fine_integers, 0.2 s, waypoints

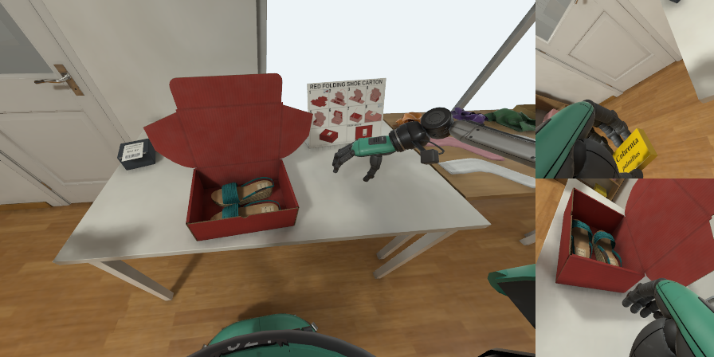R 462 -330 963, 4 8 -100, 50 86 9, 76, tips 15 1 124, 21 93 125, 4 92 126, -12 93 121, -27 94 107. L 281 659 962, -7 21 -98, -95 -32 0, 35, tips 16 -20 124, 22 -70 126, 5 -70 125, -14 -64 122, -28 -66 109. Base. Head -9 43. Camera 113 -12 1352, 68 -11 -73, -15 -99 1
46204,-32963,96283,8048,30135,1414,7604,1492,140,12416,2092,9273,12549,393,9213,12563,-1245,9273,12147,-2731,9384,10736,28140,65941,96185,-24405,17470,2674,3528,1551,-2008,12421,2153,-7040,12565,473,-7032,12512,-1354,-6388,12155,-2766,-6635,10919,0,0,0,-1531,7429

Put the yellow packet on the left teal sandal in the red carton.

46209,-32966,96283,8047,30135,1425,7643,1482,142,12412,2094,9257,12551,392,9252,12564,-1241,9247,12135,-2745,9376,10727,30317,60247,95858,-24158,17776,2648,2032,1551,-3608,12121,2082,-6119,12377,473,-6632,12412,-1279,-6193,12049,-2760,-6626,10917,2,-10,1,-1521,7429
